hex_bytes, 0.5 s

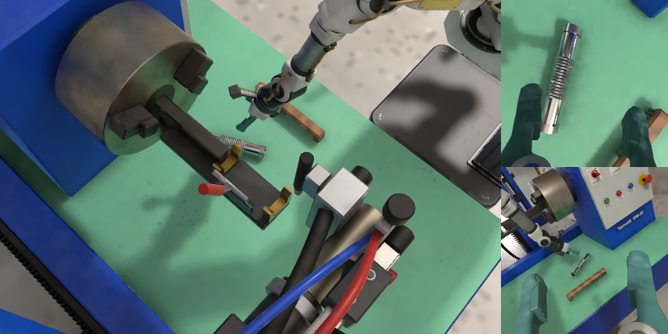R 456 880 1062, -92 7 -39, -38 18 91, 72. L 6 1158 663, -48 87 13, 27 0 96, 72. Camera 1304, 1 91 41, 100 -1 0

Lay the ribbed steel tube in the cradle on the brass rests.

7B980F8028008008000007DA802847800800800006
